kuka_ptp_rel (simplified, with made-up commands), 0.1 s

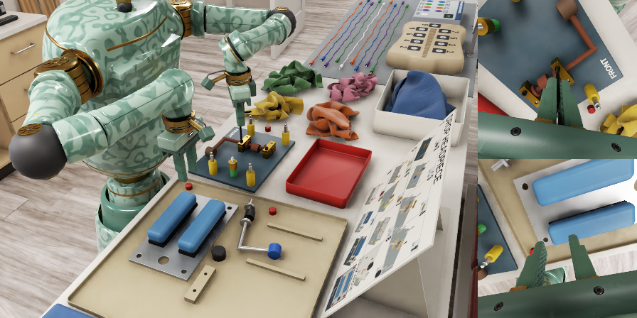R joints 107 58 -91 135 -121 109 45, 382 -215 131, 1 1 -100, -6 -100 -1, 30. L joints 97 26 -84 123 -132 118 92, 381 66 113, 0 1 -100, -57 82 1, 4. Torso joints 241. Base. Camera 881 -894 737, -39 72 -57, 90 44 -6

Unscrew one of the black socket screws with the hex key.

R: PTP_REL {A1 0.06, A2 -0.03, A3 0.03, A4 -0.01, A5 0.03, A6 0.05, A7 0.00}
L: PTP_REL {A1 -2.22, A2 -0.26, A3 2.31, A4 0.06, A5 -3.05, A6 3.51, A7 10.57}
L: GRIP(0.1)
